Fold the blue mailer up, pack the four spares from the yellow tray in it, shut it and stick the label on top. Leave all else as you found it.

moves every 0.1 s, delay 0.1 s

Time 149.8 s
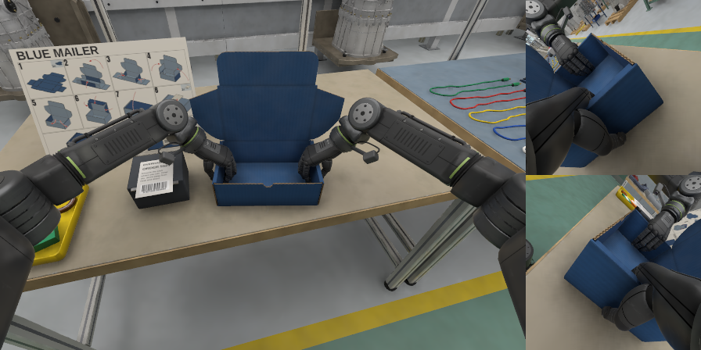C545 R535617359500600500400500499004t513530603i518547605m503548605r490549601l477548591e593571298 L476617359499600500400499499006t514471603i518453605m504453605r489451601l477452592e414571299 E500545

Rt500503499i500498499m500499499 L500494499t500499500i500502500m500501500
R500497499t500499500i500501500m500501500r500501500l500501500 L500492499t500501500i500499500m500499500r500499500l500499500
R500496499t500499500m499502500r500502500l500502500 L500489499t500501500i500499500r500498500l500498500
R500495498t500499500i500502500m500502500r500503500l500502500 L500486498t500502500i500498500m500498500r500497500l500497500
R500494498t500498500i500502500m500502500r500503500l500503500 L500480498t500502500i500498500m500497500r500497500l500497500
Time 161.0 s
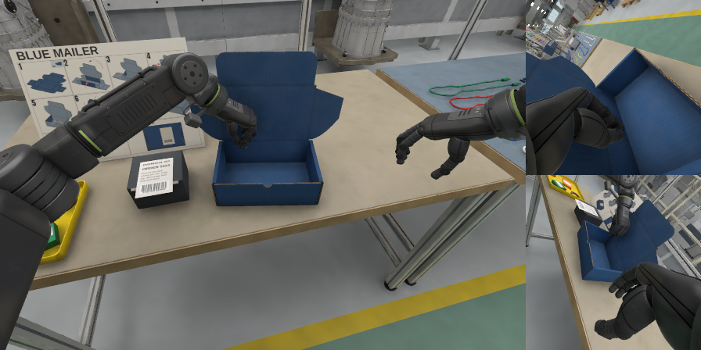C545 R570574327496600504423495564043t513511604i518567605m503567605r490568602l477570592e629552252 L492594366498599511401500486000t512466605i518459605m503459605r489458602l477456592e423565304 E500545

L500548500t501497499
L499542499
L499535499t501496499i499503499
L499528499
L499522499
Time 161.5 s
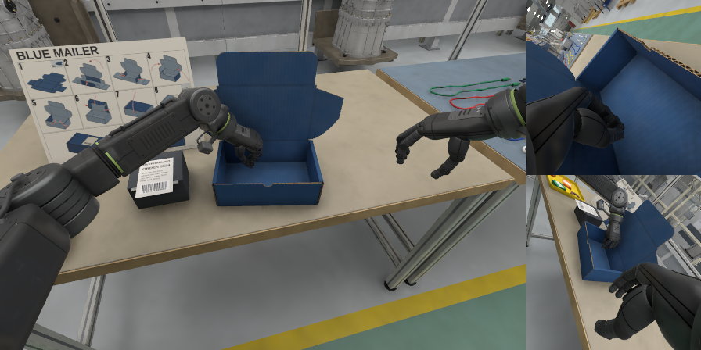C545 R570574327496600504423494564043t513511604i518567605m503567605r490568602l477570592e629552252 L494611367498599512401500488000t512466605i518457606m503459605r489458602l477456592e426573303 E500545

L499515499
Lt501497499m500500499
hold
hold
Lt501493497i500504498m500501499
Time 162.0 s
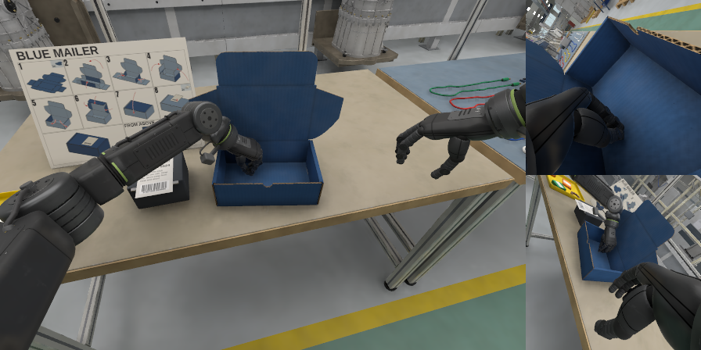C545 R570574327496600504423494564043t513511604i518567605m503567605r490568602l477570592e629552253 L494617367498599512401500488000t512466605i517458606m503459605r489458602l477456592e426576303 E500545

Lt502485494i499508497m501503499
hold
Lt501498499i500498500m500494501r499491502l498492502
L499499499t501520502i501479502m499476502r499476502l497479502
Lt501534501i501469501m499466501r499467500l500472500
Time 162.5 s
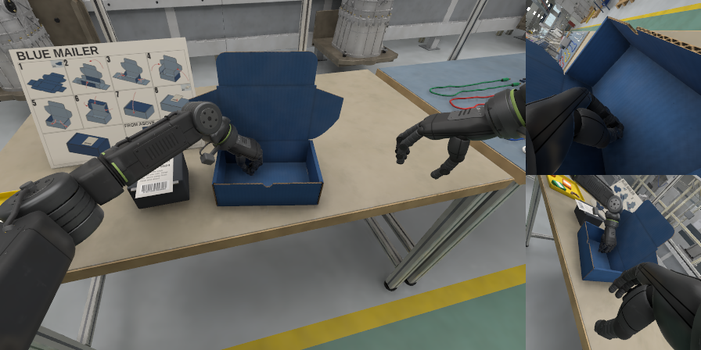C545 R570574327496600504423494564043t513511604i518567605m503567605r490568602l477570592e629552253 L494617367498599512401500488000t512465604i517457606m504456605r489453603l475452593e426576303 E500545

Lt501532501i501466500m500475500r501475499l501477498
Lt500520499i500472496m501484498l503484496
Li500477493r501494499
Li500482491m500496499l501496498
Li500496497
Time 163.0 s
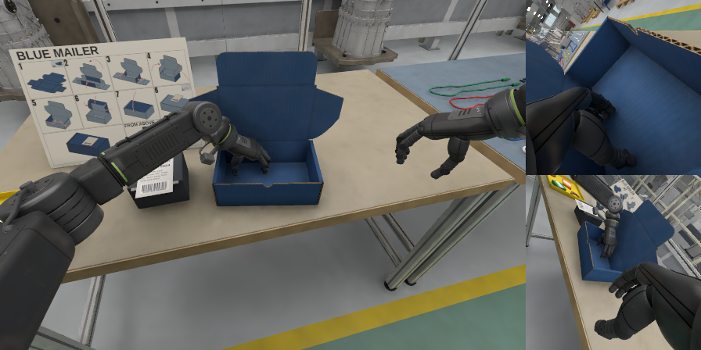C545 R570574327496600504423494564043t513511604i518567605m503567605r490568602l477570592e629552253 L494617367498599512401500488066t513499605i517418604m504423605r489422603l477423591e426576303 E500545

L499498499i500506502
L499496499i500509504
L499484499
L499470499
L499452499e499475506
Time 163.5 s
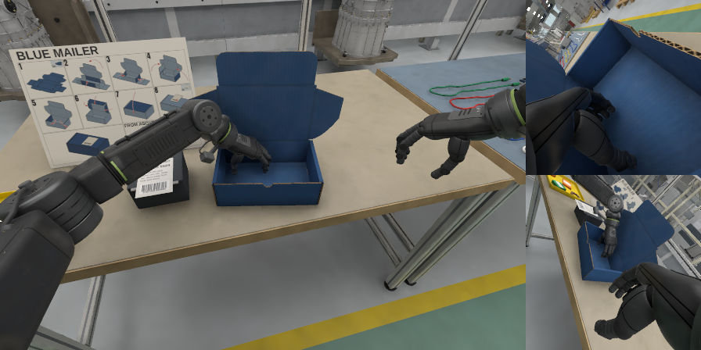C545 R570574327496600504423494564043t513511604i518567605m503567605r490568602l477570592e629552252 L494615367498599512401500488065t512499605i517421605m503422605r489421602l477423591e426576303 E500545

L498440498e498469506
L488435495500498500500e489467502
L474439491500495500500e477468496
L452456485500490500500e455474483
L433474480500486500500e440482471
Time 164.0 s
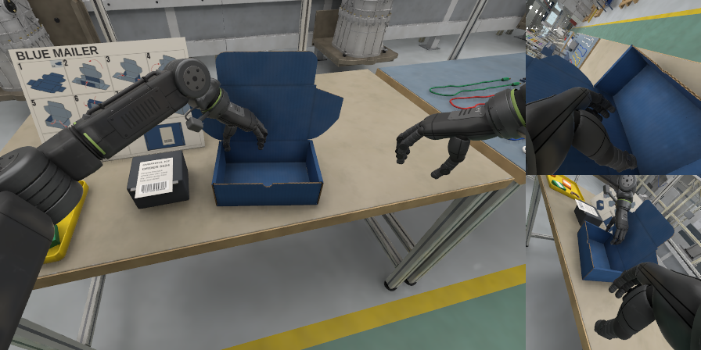C545 R570574327496600504423494564043t513511604i518567605m503567605r490568602l477570592e629553252 L490593366498599512401500485065t513499605i517422605m503422605r489421602l477423591e422565304 E500545

L419489476499483499500
L413497473499481499500
L411500472499481500500
L411501472499480500500
L411502472499479500500e449496441
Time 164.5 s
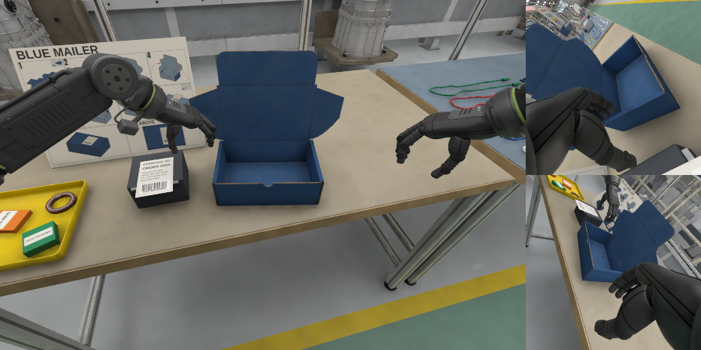C545 R570574327496600504423494564043t513511604i518567605m503567605r490568602l477570592e630552253 L460589357496599512407501463065t513499605i517422605m503422605r489421602l477423591e399561290 E500545

L411504473499477500500
L411505473499474500500
L411507473499471501500
L411507473499469501500
L412507473499468501500
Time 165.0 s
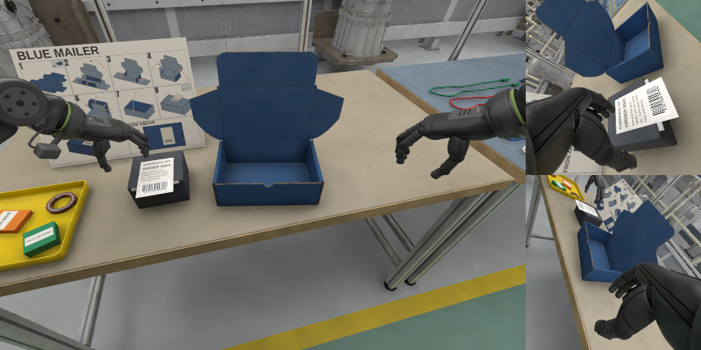C545 R570574327496600504423494564043t513511604i518567605m503567605r490568602l477570592e630553253 L426591347492599510424500435065t513499605i517422605m503422605r489421602l477423591e381560266 E500545

L412507473500468500500
L412507473500468500500
L412507473500468500500
L412508473500467501500
L413508473500467501500
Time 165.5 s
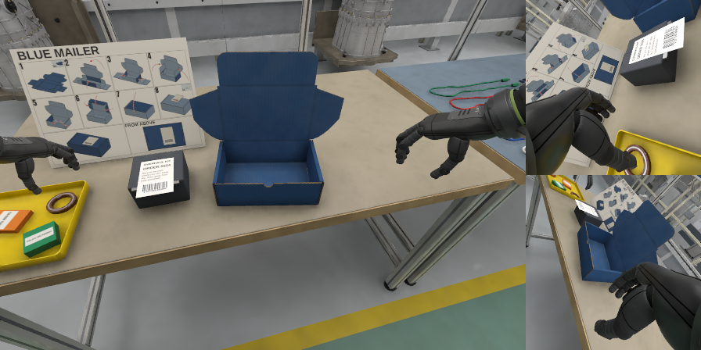C545 R570574327496600504423494564043t513511604i518567605m503567605r490568602l477570592e630553253 L392594338490599505458501409065t513499605i517422605m503422605r489421602l477423591e374556244 E500545

L415509474500468501500
L427518477500473501500
L443526482500479501500
L464525488500487501500
hold
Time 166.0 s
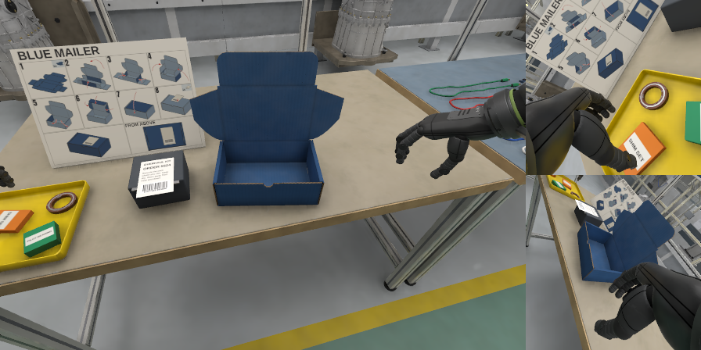C545 R570574327496600504423494564043t513511604i518567605m503567605r490568602l477570592e630553253 L363600329488599501493500400065t513499605i517422605m503422605r489421602l477423591e373553232 E500545

L493507497500497501500
hold
hold
hold
L502510500500498500500t500503500i500498500m500497500r500498500l499495498
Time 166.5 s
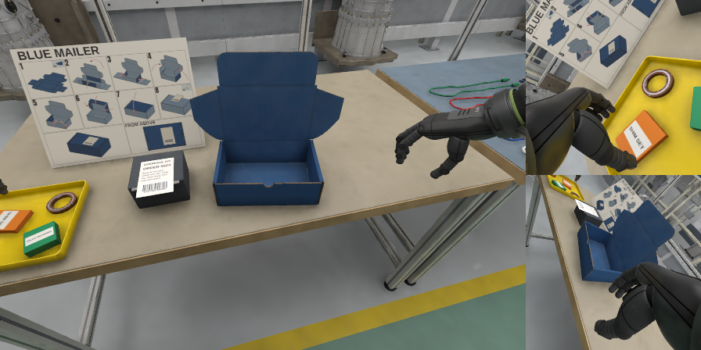C545 R570574327496600504423495564043t513511604i518567605m503567605r490568602l477570592e630553253 L360603328487599500498500400065t513499605i517422605m503422605r489421602l477423591e373552231 E500545

L502520500500497500500i500497500r500497500l499494498
L503527500500497500500
L502528500t500501500
L501527500
L500525499500499500500
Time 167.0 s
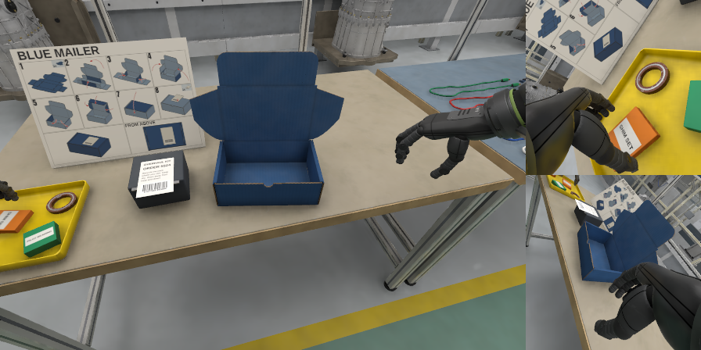C545 R570574327496600504423495564043t513511604i518567605m503567605r490568602l477570592e630553253 L361611328488599500501500400071t512503605i518419605m503419605r489418602l476418589e373553232 E500545

L500518499
hold
hold
hold
hold
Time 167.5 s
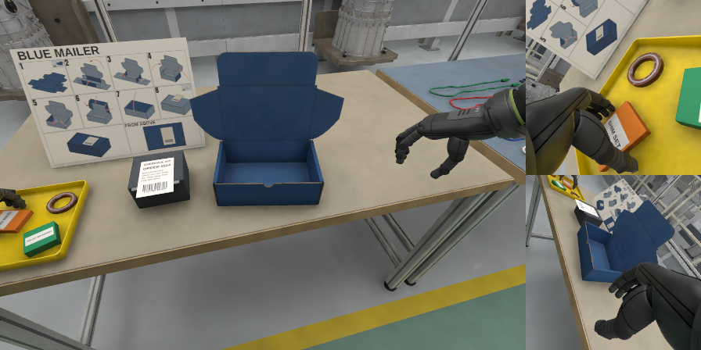C545 R570574327496600504423495564043t513511604i518567605m503567605r490568602l477570592e630553253 L361617328488599500501500400071t512503605i518419605m503419605r489418602l476418589e373554234 E500545

Lt500498500i500504500m500503500r500502500l500501500
Lt500496500i500506500m500505500r500504500l500503501
Lt500496500i500506500m500505500r500504500l500501501
Lt500496500i500506500m500505500r500504500l500504502
Lt500496500i500506500m500505500r500505500l500509502
Lt500496500i500506500m500505500l500508502
Lt500496500i500506500m500505500r500505500l500504501
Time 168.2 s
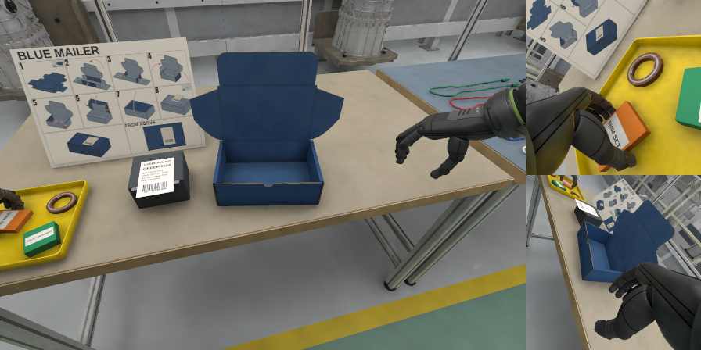C545 R570574327496600504423495564043t513511604i518567605m503567605r490568602l477570592e630553253 L361617328488599500501500400058t513497605i517428605m503426605r489424602l477424591e373554234 E500545

Lt500496500i500506500m500505500r500505500l500505500
Lt500501500i500500501m500505500r500505500
Lt500496500i500502500m500501500r500507500l500505500
Lt501487500i500505500m500501500
Lt501478498i500510498m500503499r500503500
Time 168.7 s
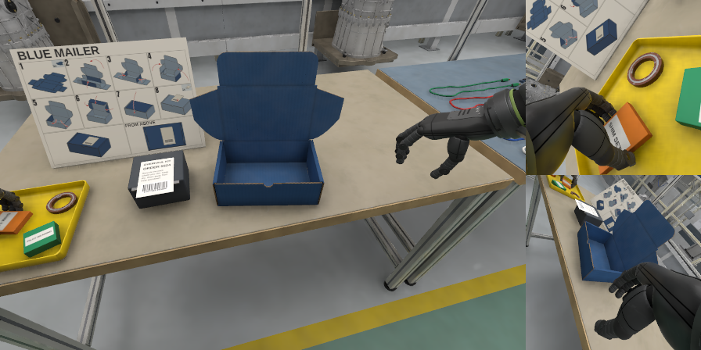C545 R570574327496600504423495564043t513511604i518567605m503567605r490568602l477570592e630553253 L361617328488599500501500400053t513497605i517431606m503431605r489432602l477433592e373554234 E500545

Lt501476498i500510499m500504499
Lt500476497i500512498m500506499r500503499l500502500
Lt500477497
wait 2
L501485499
L502470499500501500500
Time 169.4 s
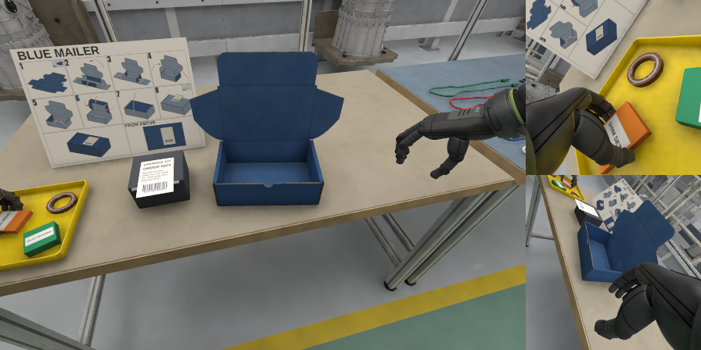C545 R570574327496600504423495564043t513511604i518567605m503567605r490568602l477570592e630553253 L361617328488599500501500400050t513494605i518432605m503431605r489432602l477435592e373554234 E500545

L510452501500503500500
L522445504500507500500
L543451509500515500500
L562464514500522500500
L576476517500527500500t499478497i500513499r501503500
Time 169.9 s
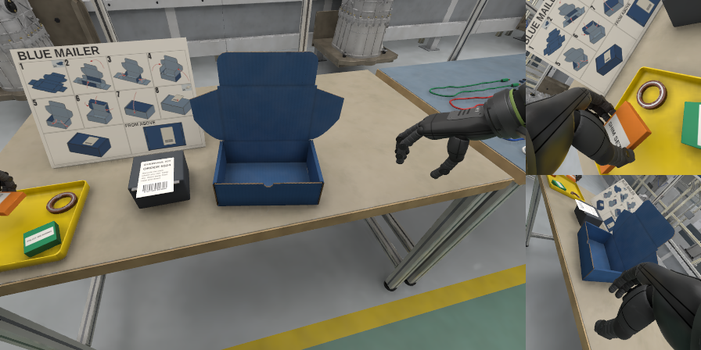C545 R570574327496600504423495564043t513511604i518567605m503567605r490568602l477570592e630553253 L368600330487599501492500400050t513494605i518431605m503431605r489432602l477435592e373552232 E500545

L584484519500529500500
L587487519500530499500
L588488519500531499500
L588488519500531499500e507512547
L588488519500531499500e511512552
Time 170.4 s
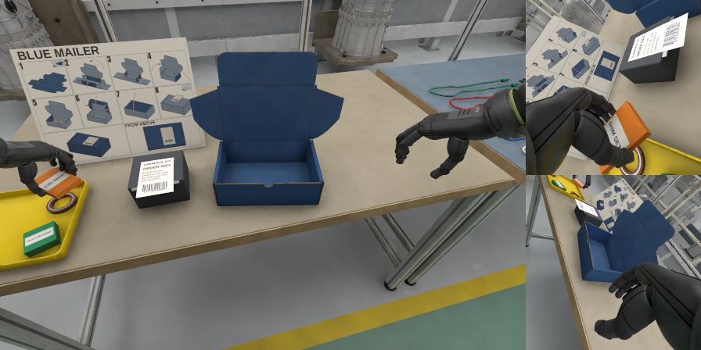C545 R570574327496600504423495564043t513511604i518567605m503567605r490568602l477570592e630553253 L400594338489599505456500410050t512494605i518431605m503431605r490432602l477435592e374556242 E500545

L588489519500530500500e515508556
L586489519500529500500e520508559
L584490519500527500500e524508559
L580492518500525500500
L577494517501521499500
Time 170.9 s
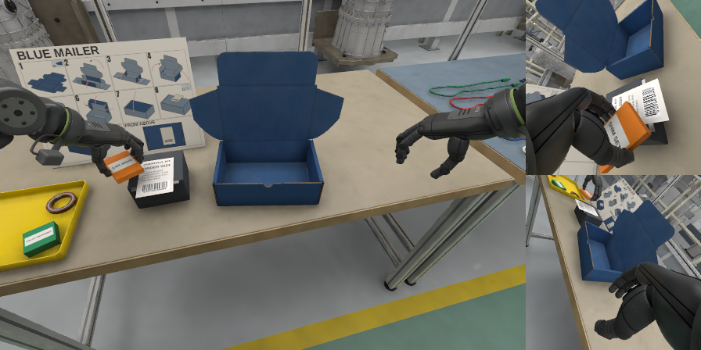C545 R570574327496600504423495564043t513511604i518567605m503567605r490568602l477570592e630552253 L433590346491599508425499434050t512494605i518431606m503431605r490432602l477435592e379560263 E500545

L574496516501518499500
L573498516501516499500
L571499516501515500500
L571500516501514500500
L571500515500513500500e547501543
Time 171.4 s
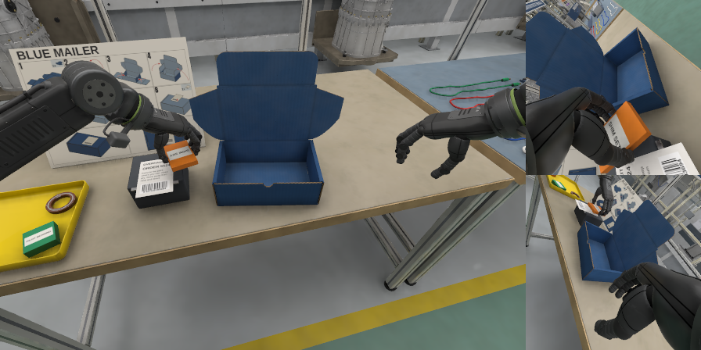C545 R570574327496600504423495564043t513511604i518567605m503567605r490568602l477570592e630552253 L461589353494599510412499453050t512494605i518431606m503431605r490432602l477435592e393562283 E500545

L571500515500513499500e550500540
L570500515500513499500e553499537
L570500515501513499500e557498535
L570500515501513500500
L570500515501513500500
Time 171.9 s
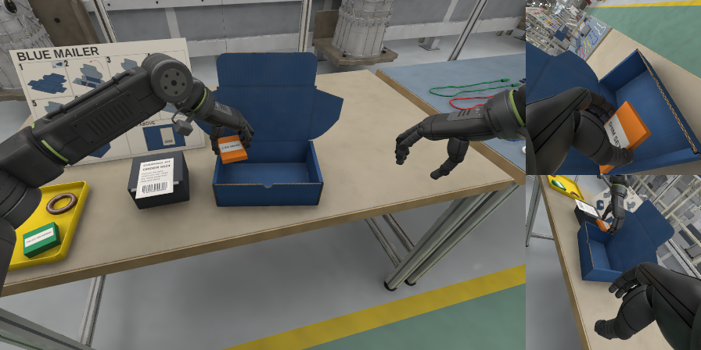C545 R570574327496600504423495564043t513511604i518567605m503567605r490568602l477570592e629553252 L488590359496599511405500470050t512494605i518431606m503431605r490431602l477435592e412563299 E500545

L569501515501513500500
L564507514501512499500
L556516513501510499500
L539528509501507499500
L522539505
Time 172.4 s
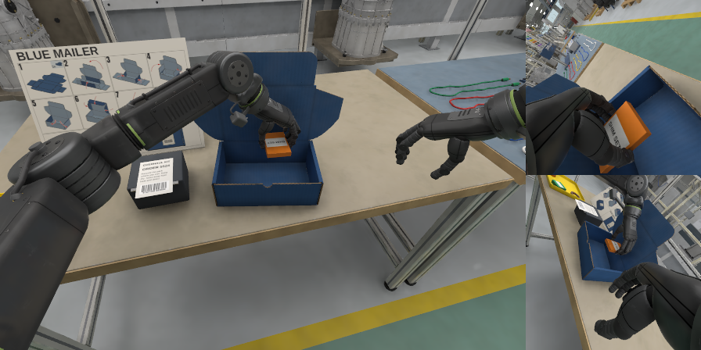C545 R570574327496600504423495564043t513511604i518567605m503567605r490568602l477570592e629553252 L513593365498599511401499486050t512494605i518431606m503431605r490431602l477435592e436562308 E500545

L508546502e510520499
L501548500
L499543499t501478497i499513498m501507499
L499537499
L499529499
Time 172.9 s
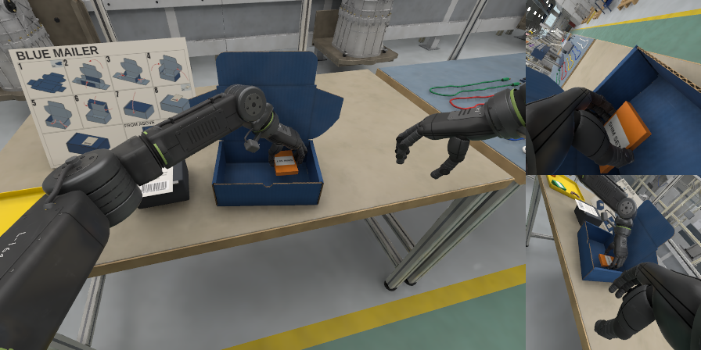C545 R570574327496600504423494564043t513511604i518567605m503567605r490568602l477570592e629552252 L517609366498599512401500488050t512494605i518432605m504431605r490432602l477435592e442569308 E500545

L499523499
L499515499
hold
hold
hold
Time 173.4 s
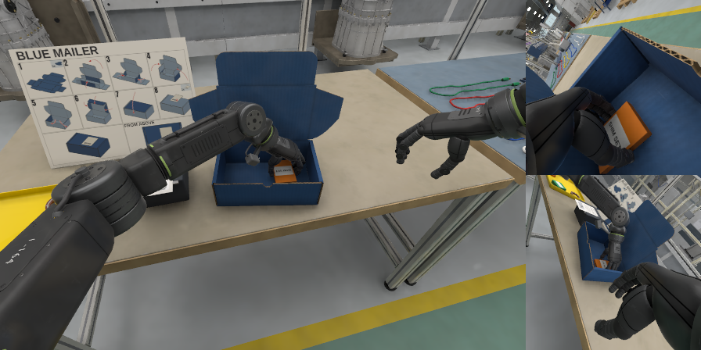C545 R570574327496600504423494564043t513511604i518567605m503567605r490568602l477570592e629552253 L517617366499599512401500488050t513494605i518432605m504431605r490432602l477435592e443574307 E500545

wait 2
Lt501483499i499509499m500505499r500502500
Lt500494500i500503500m500502500r500501500
L499499499t500501500i500499500m500499500r500499500l500499500
Lt500501500i500499500l500498500
Lt500501500i500498500m500498500r500498500l500497500
Lt500502500i500498500m500497500r500497500l500497500
Lt500505500i500493500m500493500r500492500l500493500
Li500493500m500493500r500492500l500490499
Lt500502500
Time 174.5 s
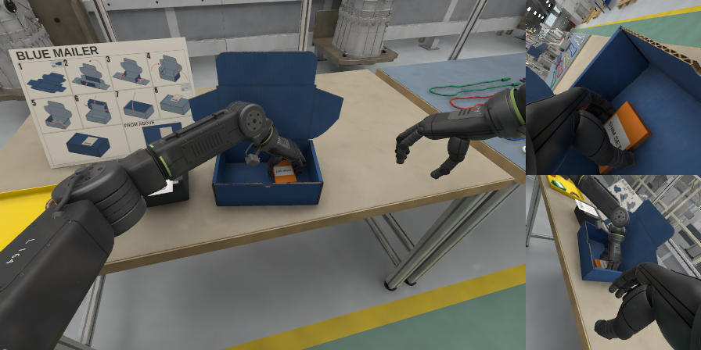C545 R570574327496600504423494564043t513511604i518567605m503567605r490568602l477570592e629552253 L517617366499599512401500488059t513498605i518427605m504427606r490427602l477430592e443574307 E500545

Lt500499500l500496499
Ll500497499
hold
L499496499
L499485499
L499470499
L499453499
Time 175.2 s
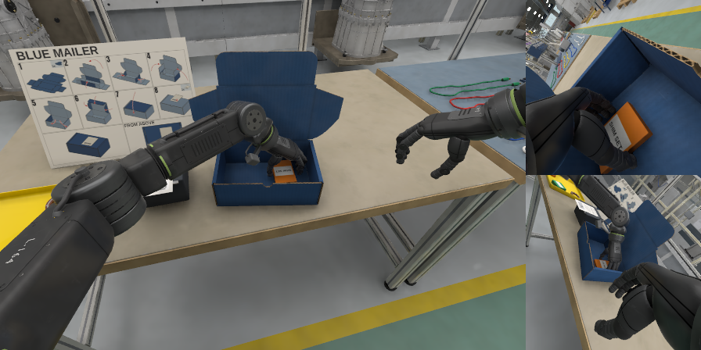C545 R570574327496600504423494564043t513511604i518567605m503567605r490568602l477570592e629552252 L517616366499599512401500488065t513500605i518422605m504422605r490422602l477420590e443574307 E500545

L497441498
L489436497500497500500
L476438494500492500500e475468500
L455455491500483500500
L434473487500475500500
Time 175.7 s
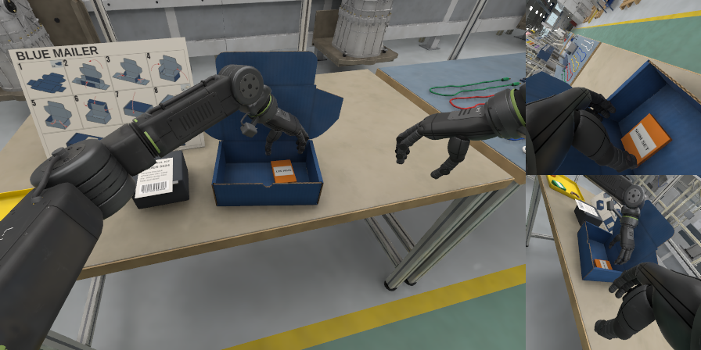C545 R570574327496600504423494564043t513511604i518567605m503567605r490568602l477570592e629552252 L515596366498599512401500485065t513500605i518422605m504422605r490422602l477420590e439564308 E500545

L420489485499470500500
L413496483499467500500
L411499483499467500500
L411500482499466500500e432498458
L410501483499466500500e438496455
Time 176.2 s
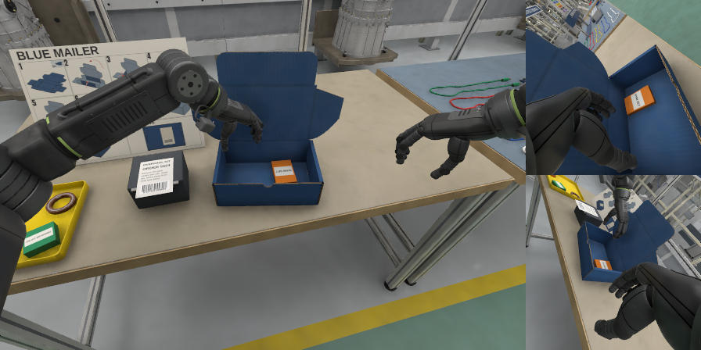C545 R570574327496600504423494564043t513511604i518567605m503567605r490568602l477570592e630553252 L487589361494599511413500450065t513500605i518422605m504422605r490421602l477420590e413561300 E500545

L410501483499466500500
L410501483499464500500
L411502483499463500500
L415503484500460501500
L419505485500458501500
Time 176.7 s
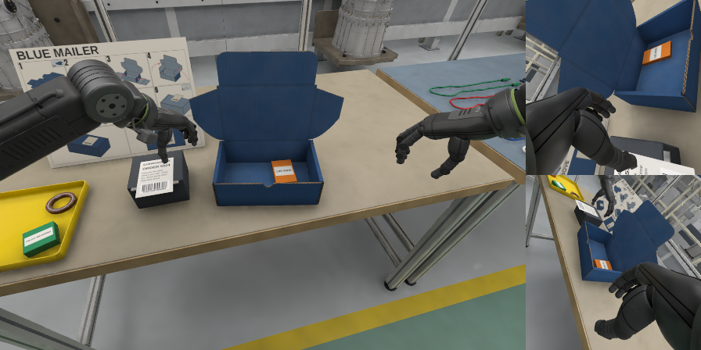C545 R570574327496600504423494564043t513511604i518567605m503567605r490568602l477570592e630552253 L453589355491599507444501417065t513500605i518422605m504422605r490421602l477420590e391560282 E500545

L426506486500456501500
L431507488499455500500e484495473
L436508489499455500500e487490478
L439508489499455500500e490486483
Re499499501 L440508489500455501500e493480486
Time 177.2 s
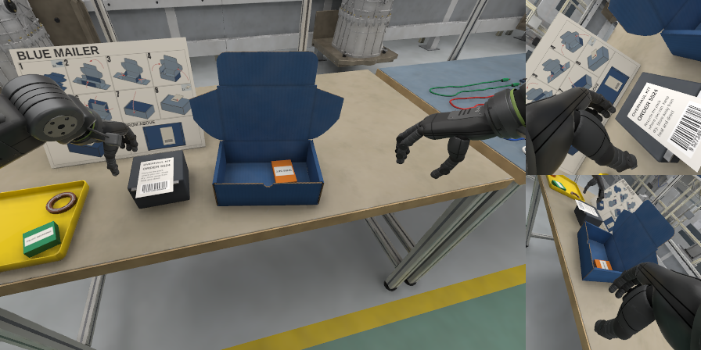C545 R570574327496600504423494564043t513511604i518567605m503567605r490568602l477570592e630553253 L425591350489599500498500400065t513500605i518422605m504422605r490421602l477420590e382558268 E500545

Re499499501 L441507489500455501500e496471489
L441508490500455501500e499461492
L441508490500455501500e503456496
L440508489500455501500e506457499
L439508489500455501500e509462504
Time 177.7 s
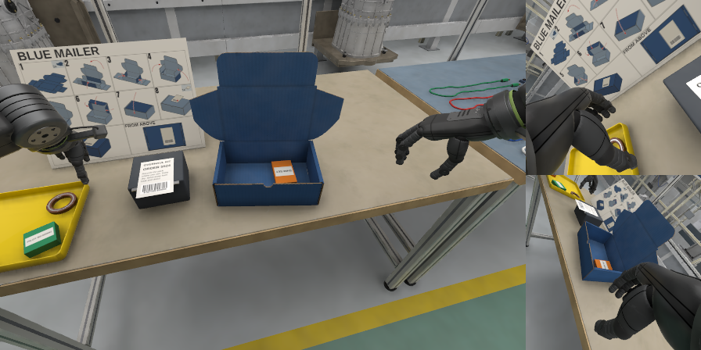C545 R570574327496600504423495564043t513511604i518567605m503567605r490568602l477570592e630553253 L403595346491599493553499415065t513500605i518422605m504422605r490421602l477420590e380548264 E500545

L445517489500459501500e509475508
L454525491500466501500
L469523493500477502500
L482515496
hold
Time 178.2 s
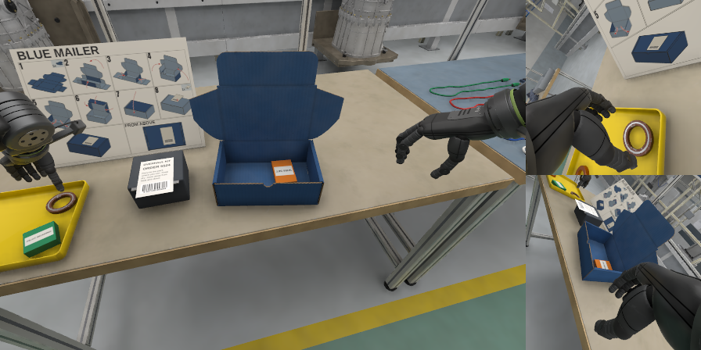C545 R570574327496600504423495564043t513511604i518567605m503567605r490568602l477570592e630553253 L384601343495599490587499451065t513500605i518422605m504422605r490421602l477420590e382539265 E500545

L498502498
hold
L500500499
hold
hold
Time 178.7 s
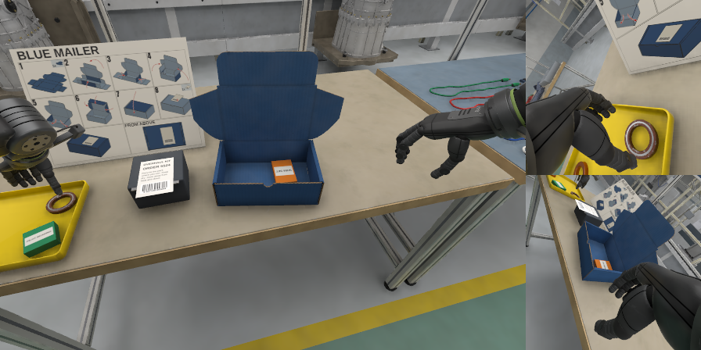C545 R570574327496600504423495564043t513511604i518567605m503567605r490568602l477570592e630553253 L382603342494599489589501455065t513500605i518422605m504422605r490421602l477420590e383539266 E500545

hold
L499499499
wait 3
L500510499500500499500t500503500i500497500m499497500r500497500l500498499
L499519500t500504500i500495500m499496500r500496500l500497498
L499525500m500496500r500496500
L499523500500500500500
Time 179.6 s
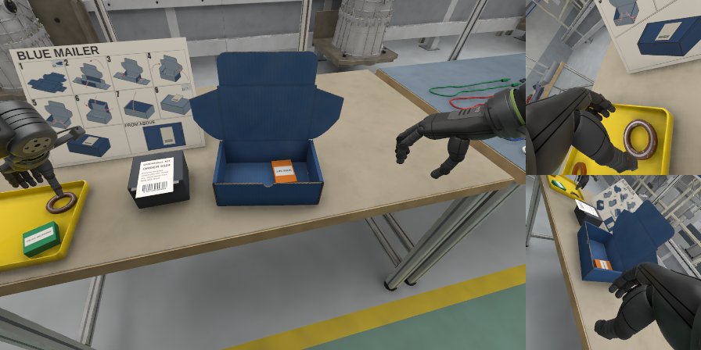C545 R570574327496600504423494564043t513511604i518567605m503567605r490568602l477570592e630553253 L382605342495599489589500455070t513502605i518419605m503420606r490419602l477420590e383540266 E500545

L500520499
L500518498
L501517499
L500516499
L500512499
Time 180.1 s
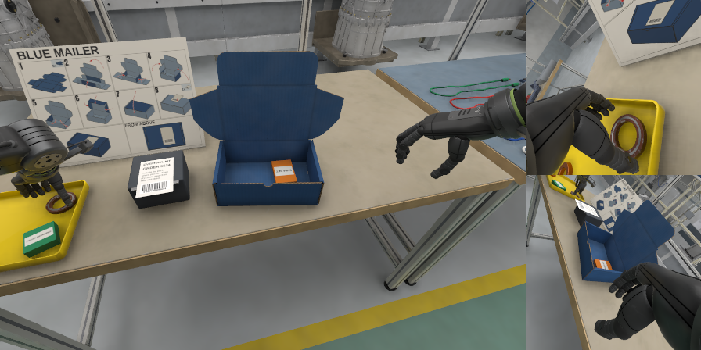C545 R570574327496600504423495564043t513511604i518567605m503567605r490568602l477570592e630553253 L382614342495599489589500455074t513504605i518417605m504417606r490417602l477420590e383542268 E500545

hold
hold
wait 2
Lt500497500i500502500m500502500r500503500l500504502
Lt500495500i500505500m500504500r500505500l500506502
Lm500504500r500505500
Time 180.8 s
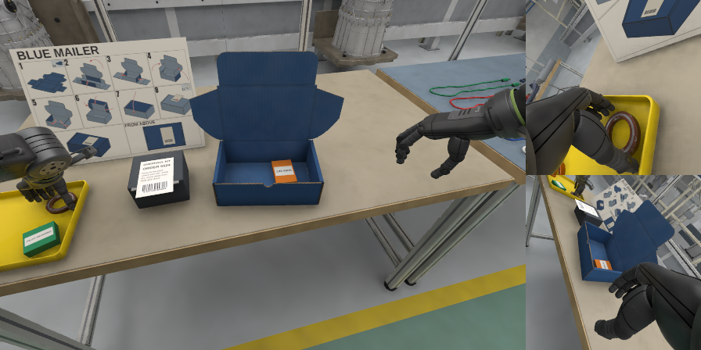C545 R570574327496600504423495564043t513511604i518567605m503567605r490568602l477570592e630553253 L382617342495599489589500455073t513503605i518418605m504418606r490418602l477421590e383544269 E500545

Lt500496500i500504500m500505500r500505500l500505501
Lt500495500i500505500m500505500r500505500l500505500
Li500505500m500505500r500505500
Lt500496500i500505500m500505500r500505500l499503500
Lt500499500i500501500m500500499r500504500l499500500
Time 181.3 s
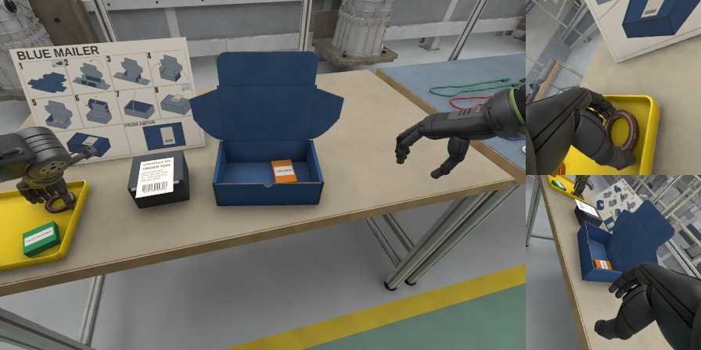C545 R570574327496600504423495564043t513511604i518567605m503567605r490568602l477570592e630553253 L382617342495599489589500455059t513496605i517425605m504425606r490427602l477431592e383544269 E500545

Lt500491500i500504500m500501499l500497500
Lt500482499i500508500m500503499l500497500
Lt501477498i500511500m500506500
Lt501479498i500512500m500507500
Lt501479498i500514500m500509500r500502500l500502500
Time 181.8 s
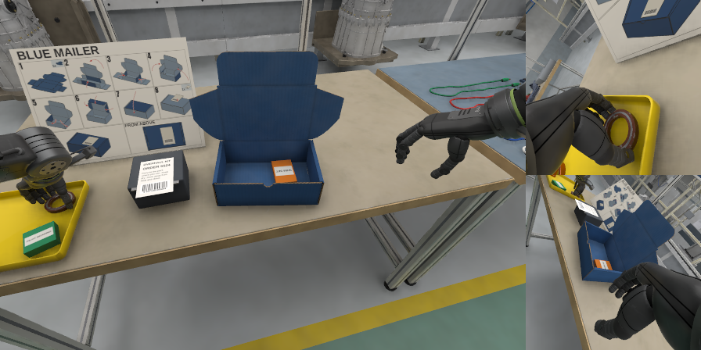C545 R570574327496600504423495564043t513511604i518567605m503567605r490568602l477570592e630553253 L382617342495599489589500455056t513493605i518425605m503425605r490430602l477428592e383544269 E500545

Lm500509499
hold
Lt501479497
hold
L500497499
L500485499
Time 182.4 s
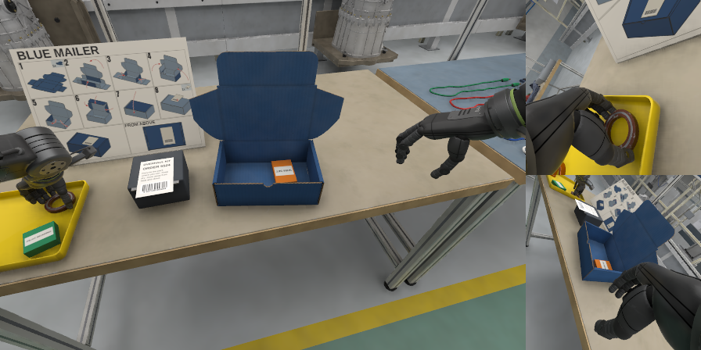C545 R570574327496600504423495564043t513511604i518567605m503567605r490568602l477570592e630553253 L382617342495599489589500455056t513493605i518425605m503425605r490431602l477430592e383544269 E500545

L502469499500501500500
L509454500500507500500
L519446500500515500500
L532453501500526500500
L543465502500535500500e496491487
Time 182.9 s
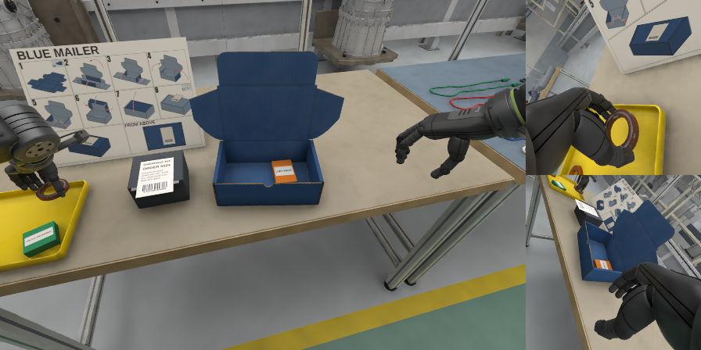C545 R570574327496600504423495564043t513511604i518567605m503567605r490568602l477570592e630553253 L385603343494599490585500448056t513493604i518425605m503425605r490432602l477430592e382541266 E500545

L551477503500541500500
L555485503500544500500
L556488503500545500500
L556489503500545500500e498505498
L556490502500545499500e498509500
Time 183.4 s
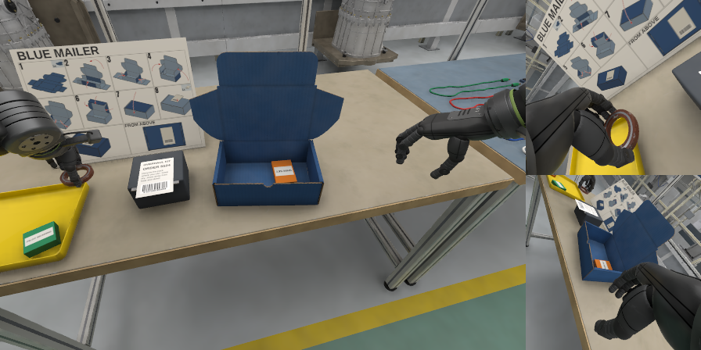C545 R570574327496600504423495564043t513511604i518567605m503567605r490568602l477570592e630553253 L404595344489599494546500411056t513493604i518425605m503425605r490432602l477430592e381539261 E500545

L556490502500545499500
L557490503500545499500
L558490503501546499500
L560491503501546499500
L563492504501546499500
